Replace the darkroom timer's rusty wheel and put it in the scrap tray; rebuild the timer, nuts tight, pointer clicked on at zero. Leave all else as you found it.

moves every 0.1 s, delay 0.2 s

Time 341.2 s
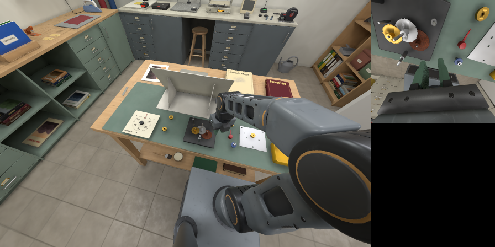C556 R538627326501600500597499523023e549532255

R461504517
R471508512
R482515507
R493523503
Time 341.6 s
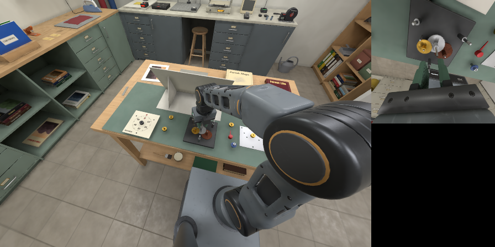C556 R518626334501600499597499523023e543534267

R498526501
R500521500
R500513500
R500505500
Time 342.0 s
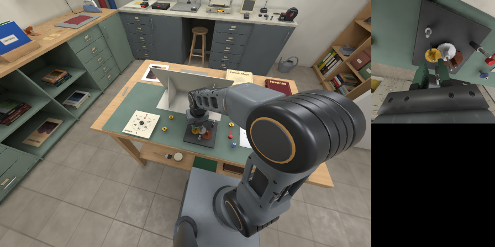C556 R515635336500600499597500523023e540536273

hold
hold
R500506500
R501512500
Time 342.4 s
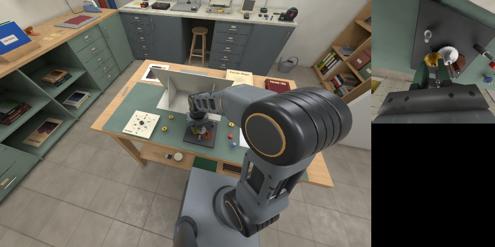C555 R515638336500600499597500523023e540536274

R501513500
R500509500
R500505499
hold
